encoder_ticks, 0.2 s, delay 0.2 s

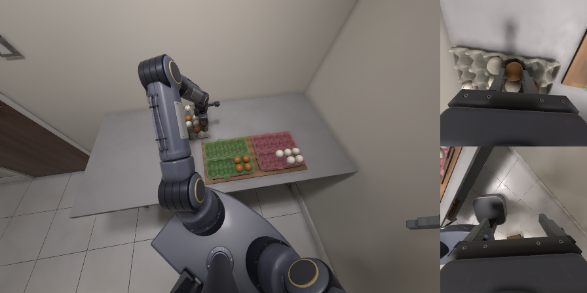R joints 19 -5 0 100 -19 79 -17, 326 -396 1156, 0 0 -100, 0 -100 0, 110. L joints 31 41 -2 89 -36 30 -52, 485 488 869, 16 15 -97, -70 -68 -22, 37. Torso joints 568. Base. Head 35 58. Camera 29 40 1567, 43 30 -85, 57 -82 0
2268,1989,2044,3182,1830,2948,1854,110,2406,2510,2029,3064,1638,2395,1460,37,568,0,0,2048,2447,2708

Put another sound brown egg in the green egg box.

2268,1990,2044,3182,1830,2948,1854,110,2350,2403,2023,3109,1658,2480,1522,35,568,0,0,2048,2446,2708
